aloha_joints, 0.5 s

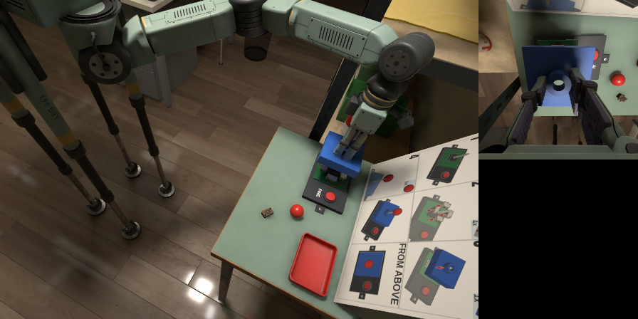R joints -50 103 88 68 78 97 -22, 824 164 135, -1 -1 -100, 6 -100 1, 34. Torso joints 590. Base. Camera 757 -349 617, -23 55 -80, 87 49 8
[-0.880, 1.798, 1.531, 1.187, 1.361, 1.696, -0.381, 0.28, 0.590, 0.000, 0.000, 0.000]

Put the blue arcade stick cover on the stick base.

[-0.879, 1.714, 1.592, 1.214, 1.426, 1.597, -0.391, 0.00, 0.590, 0.000, 0.000, 0.000]
